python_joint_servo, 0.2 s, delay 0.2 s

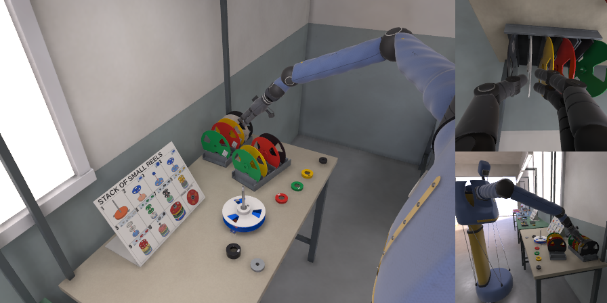R joints 95 67 -121 81 -25 -3 16, 944 -681 174, 64 4 -76, -1 100 5, 12, tips 0 -18 176, 15 16 178, -15 16 178. Torso joints 842. Base. Camera 208 611 1040, 45 -68 -58, -85 -52 -4
arm.servo_j([1.666, 1.163, -2.108, 1.408, -0.443, -0.047, 0.286])
arm.gripper.move(0.012)
arm.move_thumb(0.000, -0.018, 0.176)
arm.move_index(0.015, 0.016, 0.178)
arm.move_middle(-0.015, 0.016, 0.178)
torso.move(0.842)
base.move(0.000, 0.000, 0.000)

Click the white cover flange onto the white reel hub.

arm.servo_j([1.643, 1.137, -2.114, 1.374, -0.415, -0.039, 0.291])
arm.move_index(0.015, 0.017, 0.177)
torso.move(0.843)
